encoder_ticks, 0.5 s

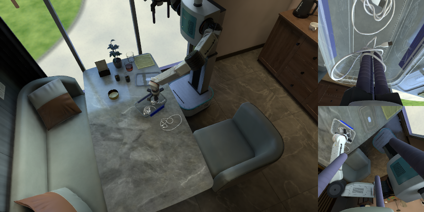R joints 146 17 81 88 99 124 -152, 427 37 1438, 0 0 -100, 0 -100 0, 116. L joints 100 34 39 89 -64 -52 -87, 614 248 809, 1 -1 -100, 54 -84 1, 10. Torso joints 835. Camera 1035 1133 2218, -25 -49 -84, -86 51 -5
3705,2239,2965,3047,3177,3462,317,116,3188,2432,2489,3063,1316,1460,1058,10,835

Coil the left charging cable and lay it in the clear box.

3705,2238,2965,3046,3176,3464,315,116,3112,2458,2570,3035,1271,1410,531,7,834
